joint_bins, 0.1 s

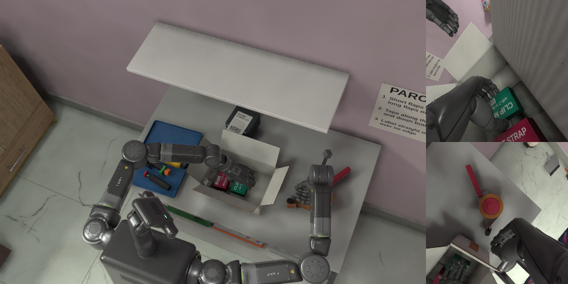R joints 98 68 -67 85 -82 108 -67, 495 -388 199, 4 74 -67, -3 -67 -74, 0, tips 15 41 124, 21 51 126, 4 50 125, -12 51 122, -28 53 110. L joints 101 6 -103 77 108 -42 -33, 509 -140 39, 11 -1 -99, 5 100 -1, 62, tips 15 -6 124, 21 -83 125, 4 -83 125, -12 -73 120, -28 -79 109. Torso joints 182. Base. Camera -232 -532 1856, 42 28 -86, 37 -92 -11

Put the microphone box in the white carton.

128 128 128 128 128 128 128 0 128 128 128 128 128 128 128 128 128 128 128 128 128 128 128 128 128 128 128 128 128 128 196 128 128 128 128 128 128 128 128 128 128 121 127 128 125 127 128 128 128 128
